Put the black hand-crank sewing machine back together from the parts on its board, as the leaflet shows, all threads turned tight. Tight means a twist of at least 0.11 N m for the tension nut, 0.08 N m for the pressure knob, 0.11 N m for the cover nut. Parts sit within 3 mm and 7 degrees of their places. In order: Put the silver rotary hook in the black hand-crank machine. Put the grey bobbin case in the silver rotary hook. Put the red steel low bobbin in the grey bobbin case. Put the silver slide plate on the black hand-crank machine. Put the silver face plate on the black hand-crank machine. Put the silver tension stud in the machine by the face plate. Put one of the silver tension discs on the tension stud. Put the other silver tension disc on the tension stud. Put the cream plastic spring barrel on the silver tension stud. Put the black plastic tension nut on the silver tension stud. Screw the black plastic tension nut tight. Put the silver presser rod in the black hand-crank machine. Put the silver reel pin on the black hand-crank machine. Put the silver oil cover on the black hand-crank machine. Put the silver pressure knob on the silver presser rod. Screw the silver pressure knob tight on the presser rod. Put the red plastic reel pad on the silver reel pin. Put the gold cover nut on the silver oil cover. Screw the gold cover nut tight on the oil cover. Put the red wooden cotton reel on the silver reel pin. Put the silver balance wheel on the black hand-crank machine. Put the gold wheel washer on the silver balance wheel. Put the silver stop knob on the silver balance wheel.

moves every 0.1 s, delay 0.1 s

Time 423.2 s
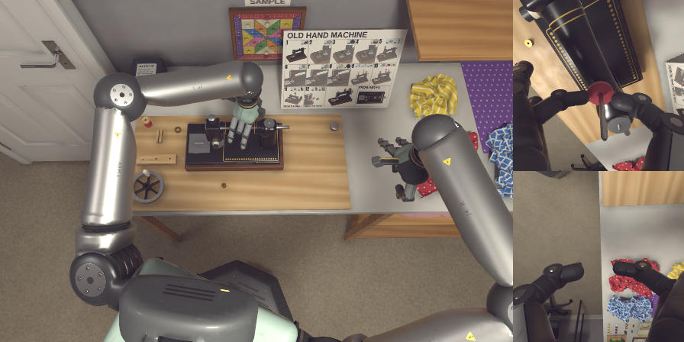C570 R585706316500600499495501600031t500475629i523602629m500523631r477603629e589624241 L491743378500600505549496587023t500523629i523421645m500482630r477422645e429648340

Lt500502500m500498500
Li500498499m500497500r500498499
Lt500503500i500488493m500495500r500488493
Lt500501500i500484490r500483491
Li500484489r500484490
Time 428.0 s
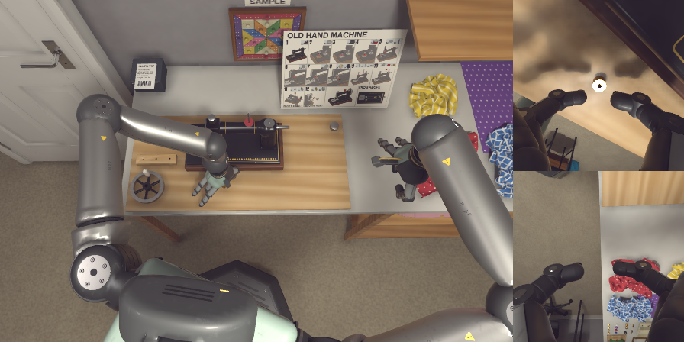C570 R585706316500600499495501600031t500475629i523602629m500523631r477603629e589624242 L467789343499600502582500557025t500522629i523398629m500480631r477398629e407675345

L499506499
L499505499e499509500
L499505499e497512500
L499504499e497510500
L500504500e500506501
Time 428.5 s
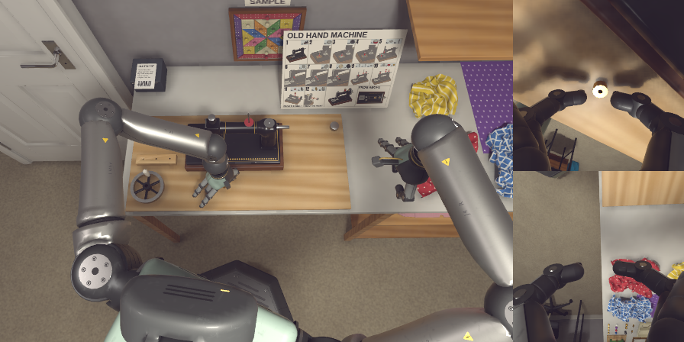C570 R585705316500600499495501600031t500475629i523602629m500523631r477603629e589625241 L467792343500600501582500557025t500522629i523398629m500480631r477398629e407679345

L500505499e501505501
L500505499e503506500
L499504499e502505500
L500502499e501501501
L499502499
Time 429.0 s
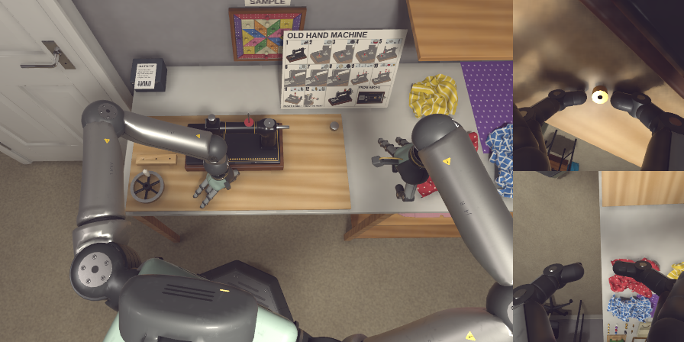C570 R585706316500600499495501600031t500475629i523602629m500523631r477603629e589624242 L467795343499600501582500557025t500522629i523398629m500480631r477398629e407681345

L499502499
L500502500
L500503499
L500499499
hold
hold
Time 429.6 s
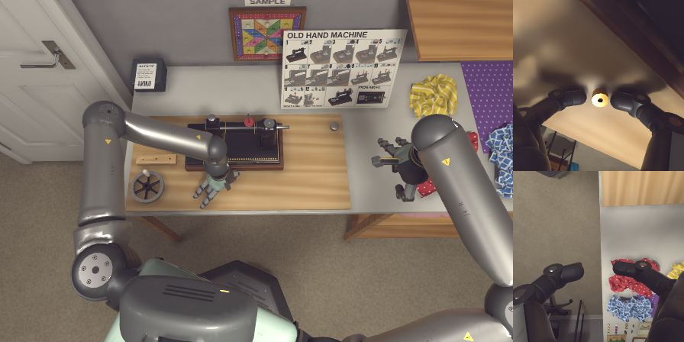C570 R585706316500600499495501600031t500475629i523602629m500523631r477603629e589625242 L467796343499600502582500557025t500522629i523398629m500480631r477398629e407682345

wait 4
Lt500496500m500504500
Lt500495500m500505500
Lm500505500
Lt500496500m500505500
Lt500497500m500505500
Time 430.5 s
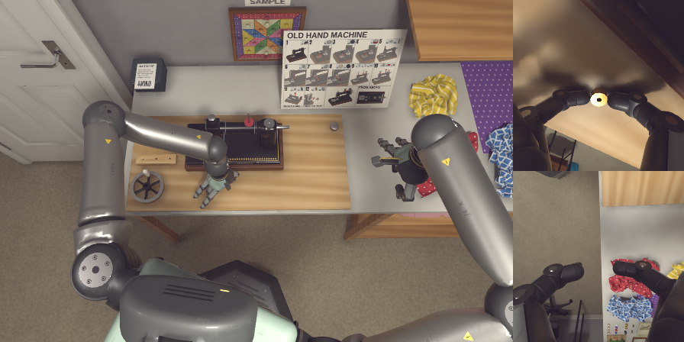C570 R585706316500600499495501600031t500475629i523602629m500523631r477603629e589625242 L467796343499600502582500557016t500518629i523398629m500485631r477398629e407682345

Lt500500499m500502500
L500500499i500501501m500503498r500501501
L500501499t500498497i500505505m500505496r500505505
Lt500497497i500506505m500506496r500506505
Lt500495498i500506505m500507497r500506505
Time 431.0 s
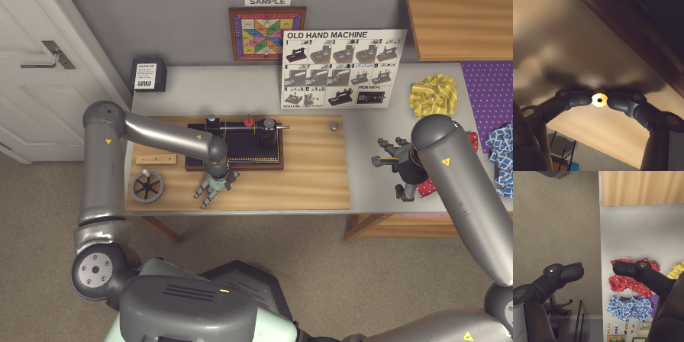C570 R585706316500600499495501600031t500475629i523602629m500523631r477603629e589625242 L467796343499600502582500557013t500518628i523399631m500487630r477399631e407682345

Lt500496499i500506505m500506498r500506505
L500501500i500506505r500506505
Li500506505r500506505
Lt500496498i500508506m500507497r500507505
L500500500i500509506r500508506
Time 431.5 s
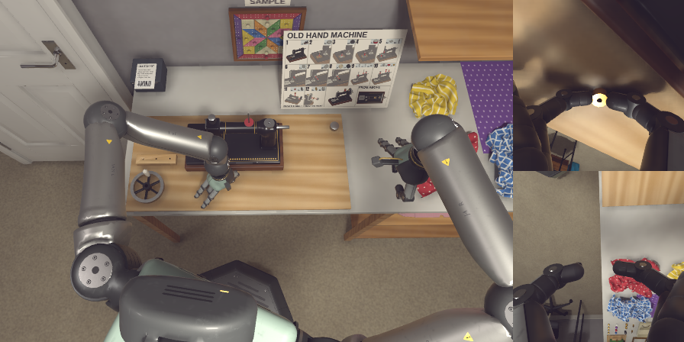C570 R585706316500600499495501600031t500475629i523602629m500523631r477603629e589625242 L467796343498600501582501557012t500517628i523402633m500487630r477401633e408682345

hold
Li500506505
hold
hold
L501500500
Lt500496499i500507505
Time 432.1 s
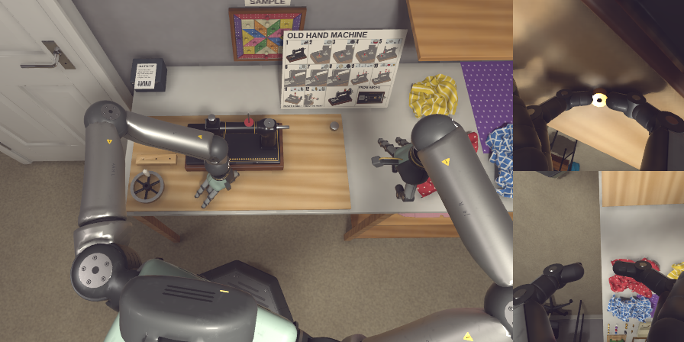C570 R585706316500600499495501600031t500475629i523602629m500523631r477603629e589625242 L467796343498600501582501557012t500517628i523403634m500487630r477403634e408682346

hold
hold
L500493500
L500487500
L500481499i500507504r500507504
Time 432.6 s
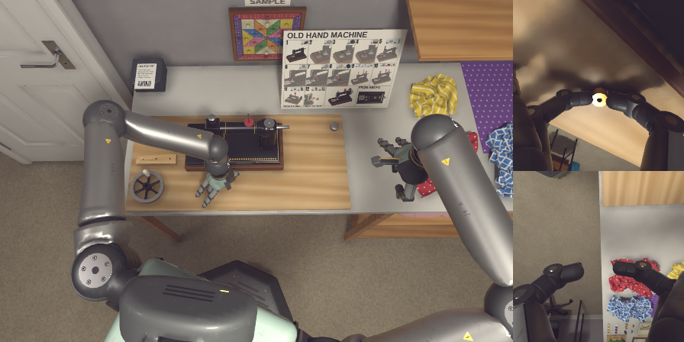C570 R585706316500600499495501600031t500475629i523602629m500523631r477603629e589625242 L467794343499600501582500557012t500517629i523408638m500487630r477407637e408681345

L500475498500498499500i500506503r500507504
L503468499500488499500i500505503r500507504
L509464499500477500500i500506503r500507504
L519459500500469500500t500496498i500506503r500506503
L527458501500465500500e521479501
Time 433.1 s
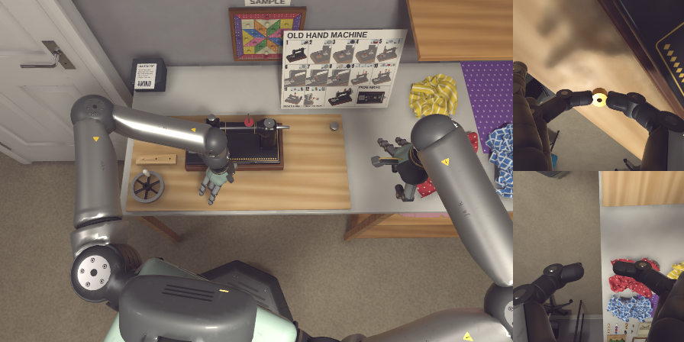C570 R585705316500600499495501600031t500475629i523602629m500523631r477603629e589625241 L470778342500600501566499575012t500517629i523417643m500487630r477417643e405674345

L533458503499463500500i500504502r500503501e529471500
L536459506499462500500i500503501r500503501e532470499
L536461509500462500500e535468496
L535461512501462500500e534471494
L534462517501462500500e533471491
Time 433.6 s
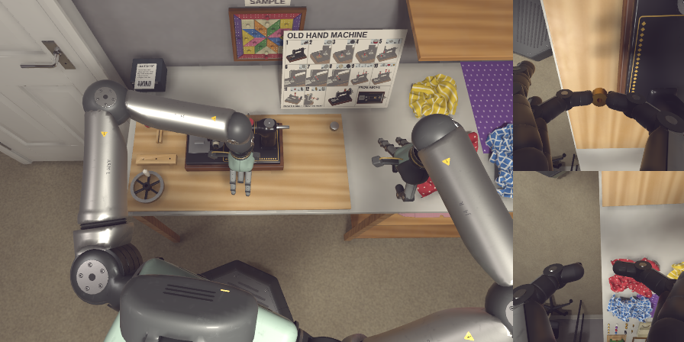C570 R585706316500600499495501600031t500475629i523602629m500523631r477603629e589625242 L488756346500600501503499600012t500517629i523422645m500487630r477422645e418659344

L532462522500462500500e533475490
L528465529500463500500e530478489
L524468535500462499500e529484490
L518473543499462499500e529489491
L512478547499463499500e529498493
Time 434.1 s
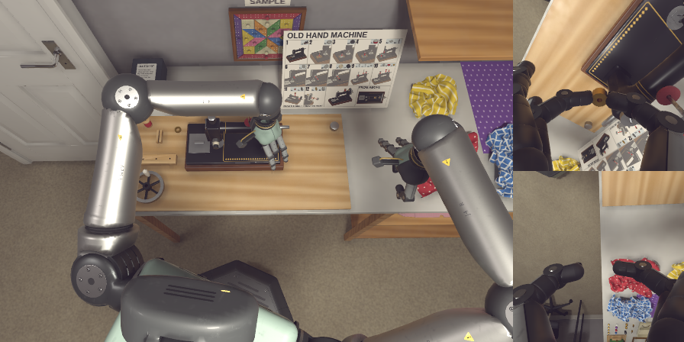C570 R585706316500600499495501600031t500475629i523602629m500523631r477603629e589625241 L505737361500600501436499577012t500517629i523422645m500487630r477422645e434646338

L507487544499466499500e526508497
L502496535498471499500e523511498
L500505521499481499500e516507499
L499511506501492499500
L498508499501498500500
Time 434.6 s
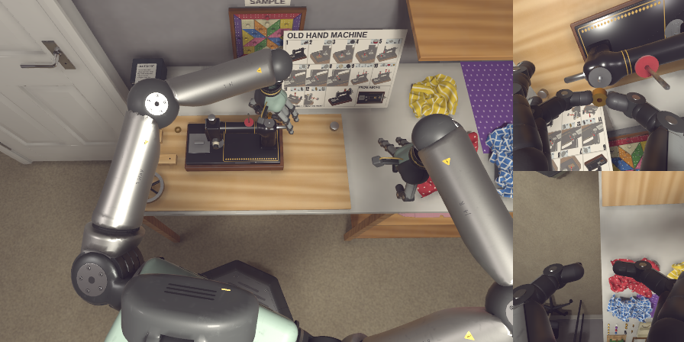C570 R585706316500600499495501600031t500475629i523602629m500523631r477603629e589625241 L508734379502600498407503537012t500517629i523422645m500487630r477422645e446648336

hold
hold
hold
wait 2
L497500499
hold
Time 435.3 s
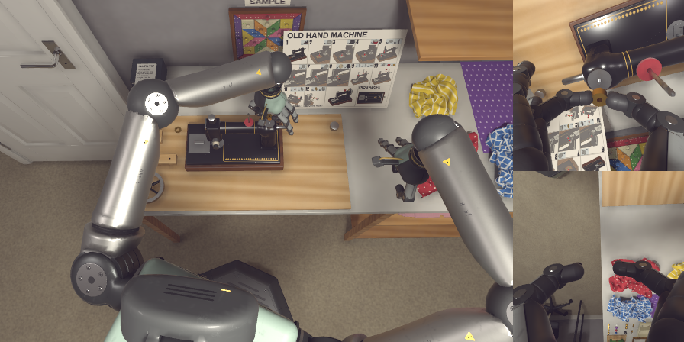C570 R585706316500600499495501600031t500475629i523602629m500523631r477603629e589625241 L508736379502600499407502536012t500517629i523422645m500487630r477422645e446649337

L498499499500499500500
hold
hold
L499500499
L499502499
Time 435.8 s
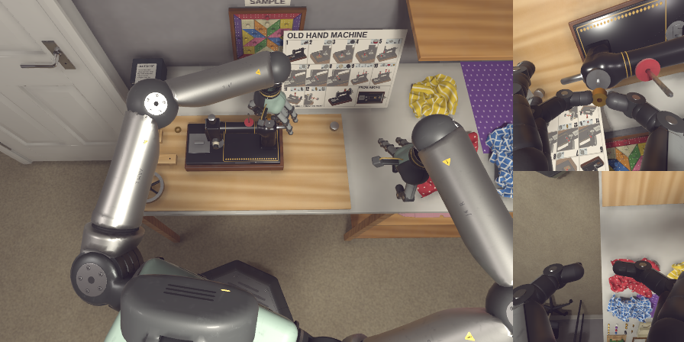C570 R585706316500600499495501600031t500475629i523602629m500523631r477603629e589625241 L507736379502600499406502535012t500517629i523422645m500487630r477422645e446649337

L499504499
L500504498
L500504498501500500500
L500505498
L499505499
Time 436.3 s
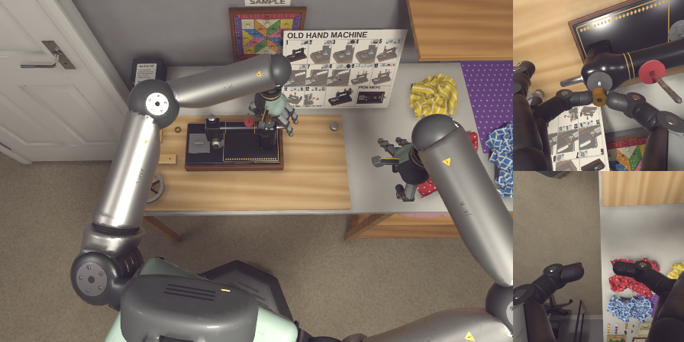C570 R585706316500600499495501600031t500475629i523602629m500523631r477603629e589625241 L508738379502600499406502535012t500517629i523422645m500487630r477422645e446650337

L499505499
L499504499
L499504499500500501500
L499504499
L500504499
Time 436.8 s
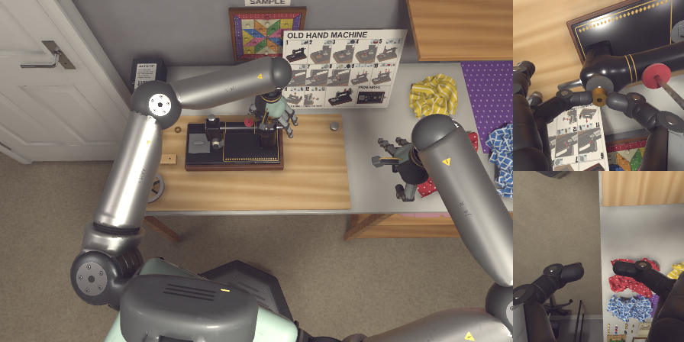C570 R585706316500600499495501600031t500475629i523602629m500523631r477603629e589625241 L508741379501600499406501535012t500517629i523422645m500487630r477422645e447651338

L499502499
L498501499
L498502499
hold
L499502499
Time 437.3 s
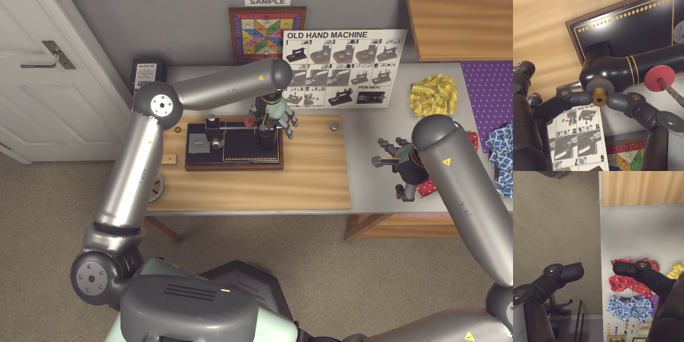C570 R585706316500600499495501600031t500475629i523602629m500523631r477603629e589625241 L508743379501600499406501535012t500517629i523422645m500487630r477422645e447652338

L499502499
L499502498
L499502498
L499502499
L499499499
hold
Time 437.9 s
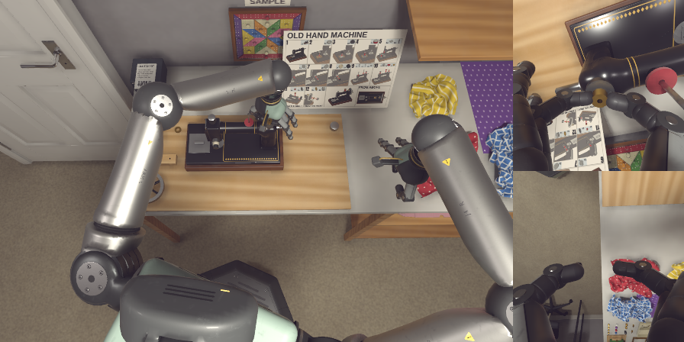C570 R585706316500600499495501600031t500475629i523602629m500523631r477603629e589625241 L508744379501600499406501535012t500517628i523422645m500487630r477422645e447653338

hold
hold
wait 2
L499500498501511499500
L499500498501524499500t500494498m500509495
L499500498500537500500m500510495
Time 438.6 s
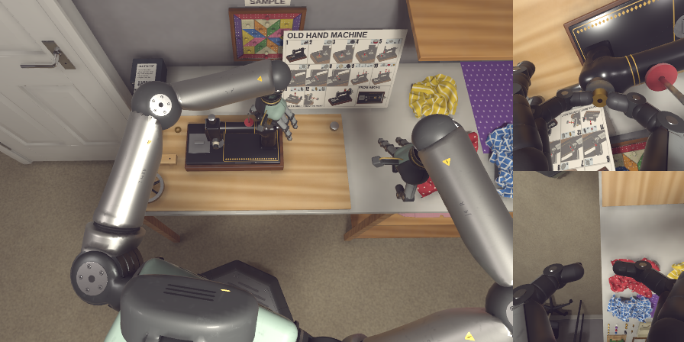C570 R585706316500600499495501600031t500475629i523602629m500523631r477603629e589625241 L508743379501600500411501545012t500517629i523422645m500487630r477422645e447653338

L498500498500547500500
L498500498501551499500e502500500
L498500498501553499500e501503501
L498500499500552500500e503504500
L497500499501552500500e504502500
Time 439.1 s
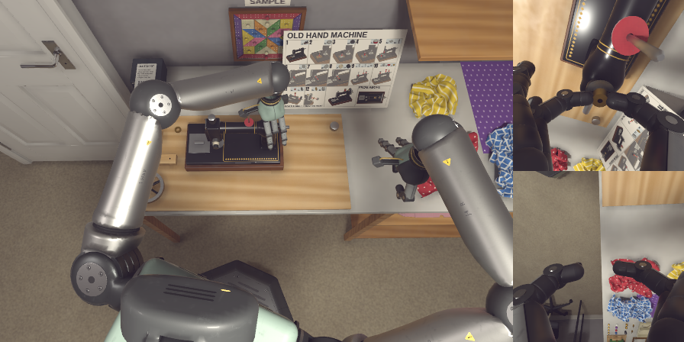C570 R585706316500600499495501600031t500475629i523602629m500523631r477603629e589625241 L508743379501600500479500598012t500517629i523422645m500488630r477422645e447650337

L497500499501552499500e502501500
L497500500500553499500e502502500
L497500500500552500500e503504500
L498500500501548499500e503504501
L498500500501529499500
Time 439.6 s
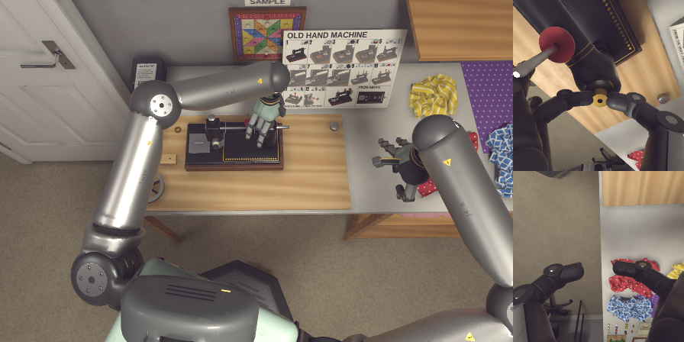C570 R585706316500600499495501600031t500475629i523602629m500523631r477603629e589625241 L508743379501600500569500572012t500517629i523422645m500488630r477422645e447650337

L498500500500511500500
L498500500500502500500
hold
hold
L498500500500496500500t500495498m500507497
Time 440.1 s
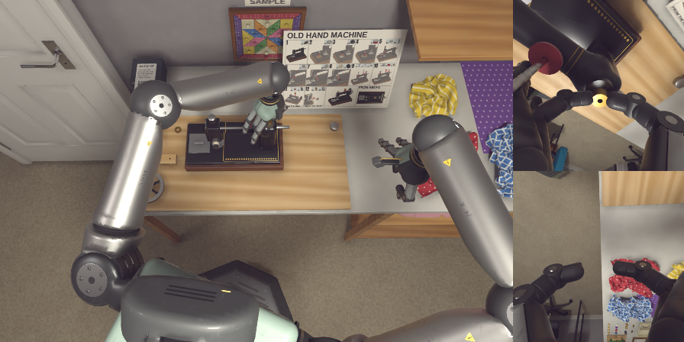C570 R585706316500600499495501600031t500475629i523602629m500523631r477603629e589625241 L507743379501600500581500558012t500517629i523422645m500488630r477422645e447650337

L498500500500492500500t500498499m500503499
L498500499500484500500t500501500m500499500
L498500499500475500500
L499500499500463500500t500501500m500499500
L499499499500453500500t500501500m500499500
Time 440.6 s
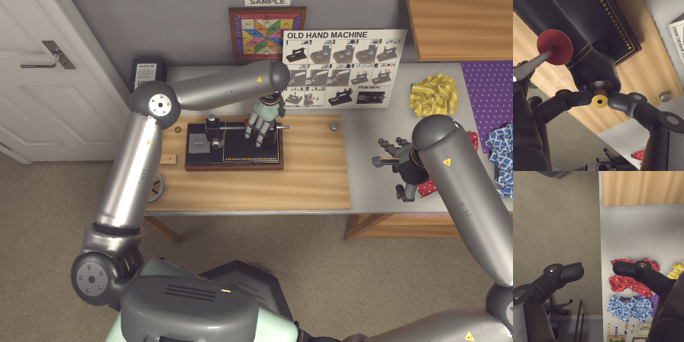C570 R585706316500600499495501600031t500475629i523602629m500523631r477603629e589625241 L507744379501600500560500580015t500518629i523422645m500486630r477422645e446652338

L499499498500449500500t500503500m500498500e502509503
L500499498500449500500m500498500
L500499498499449500500t500502500m500498499e506503500
L500500499499449500500t500499500i500490495m500498500r500490495e507501499
L500499500500449501500t500499500i500486492r500486492e506503499
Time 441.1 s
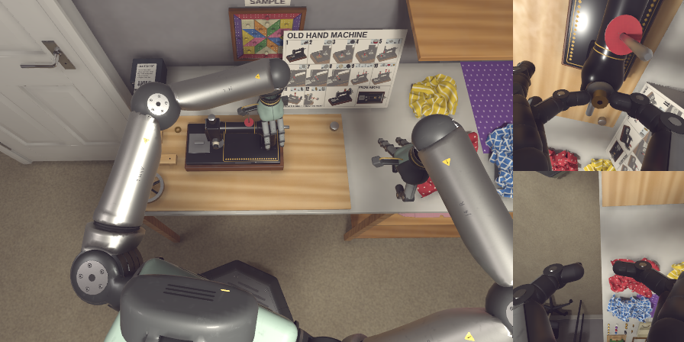C570 R585706316500600499495501600031t500475629i523602629m500523631r477603629e589625241 L508744379501600500470501595020t500521629i523422645m500484630r477422645e445655339

L500500499500447501500i500486492r500486492e506503499
L500499499500447500500i500487492r500487491e505501499
L500498499500452500500i500490493r500490493e505499498
L499499499499470500500i500491493r500492494
Lr500494496
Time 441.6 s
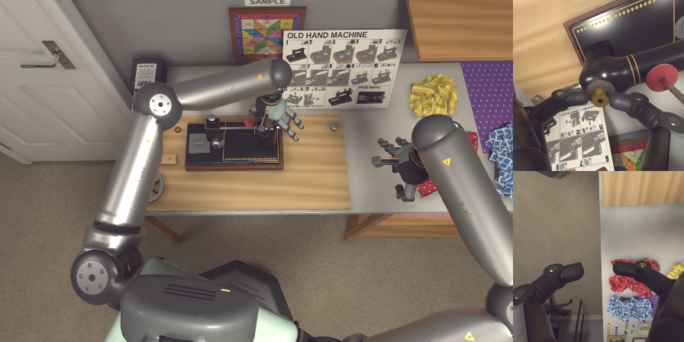C570 R585706316500600499495501600031t500475629i523602629m500523631r477603629e589625241 L508744379501600500406501534020t500520629i523402633m500483630r477402633e446655339

hold
Li500499499
Li500499499m500501500
L498499499501503500500m500505500r500499499
L498499500501507500500r500498498
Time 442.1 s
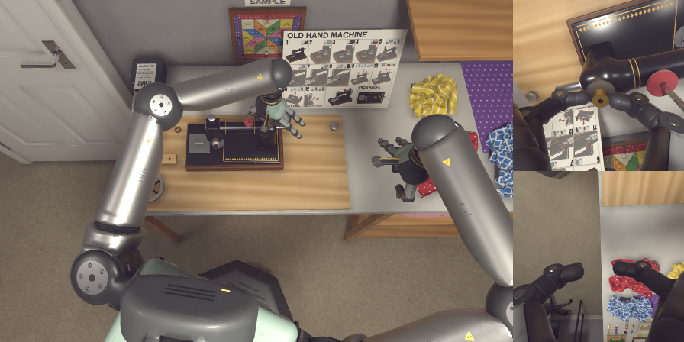C570 R585706316500600499495501600031t500475629i523602629m500523631r477603629e589625241 L508744379501600500405501531019t500520629i523398630m500483630r477399631e447655339

L498499500500510500500m500505500
L498499499500513500500t500499500m500501500
L498499499500522500500t500497499i500502502m500504498r500499499
L498499498500530499500t500495498i500506505m500507496r500503502
L498499498500538499500r500506505
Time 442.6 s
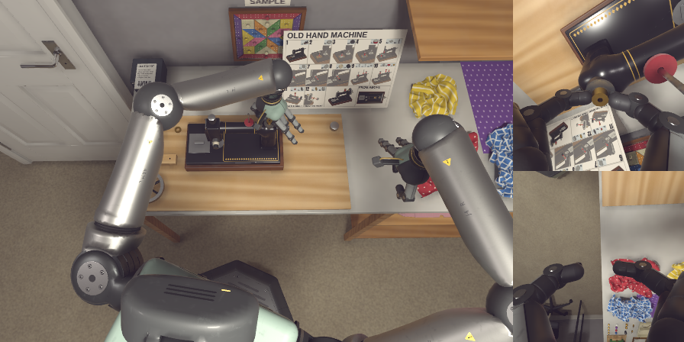C570 R585706316500600499495501600031t500475629i523602629m500523631r477603629e589625241 L508744379501600500419501558015t500519629i523398630m500487630r477400632e447654338

L497499499501545499500t500495497i500506505m500507496r500507505
L497499499501548499500i500506505m500507496r500505504
L497499499500547500500i500507505m500508496r500504503e503501499
L497499499500548500500t500494498i500507505m500510496r500505503
L497499499500547499500i500506504r500503502e502501500
